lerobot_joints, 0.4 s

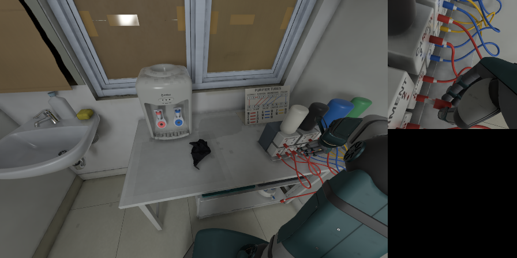R joints 33 18 99 43 58, 540 -266 878, 25 45 -86, 13 -89 -43, 8, tips 14 32 125, 21 55 126, 4 55 126. Torso joints 437. Base. Camera 22 190 1397, 73 15 -66, 20 -98 0
{"j1.pos": 32.8, "j2.pos": 18.5, "j3.pos": 98.9, "j4.pos": 43.5, "j5.pos": 58.4, "grip.pos": 8, "thumb_x.pos": 14.1, "thumb_y.pos": 31.9, "thumb_z.pos": 124.6, "index_x.pos": 20.8, "index_y.pos": 55.2, "index_z.pos": 126.0, "middle_x.pos": 3.6, "middle_y.pos": 55.0, "middle_z.pos": 125.8, "t1.pos": 437.4, "forward.pos": 0.0, "left.pos": 0.0, "turn_left.pos": 0.0}

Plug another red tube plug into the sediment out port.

{"j1.pos": 32.7, "j2.pos": 18.4, "j3.pos": 99.0, "j4.pos": 43.3, "j5.pos": 58.6, "grip.pos": 0, "thumb_x.pos": 16.9, "thumb_y.pos": 49.0, "thumb_z.pos": 119.4, "index_x.pos": 20.3, "index_y.pos": 43.2, "index_z.pos": 121.4, "middle_x.pos": 4.1, "middle_y.pos": 49.4, "middle_z.pos": 123.1, "t1.pos": 437.5, "forward.pos": 0.0, "left.pos": 0.0, "turn_left.pos": 0.0}
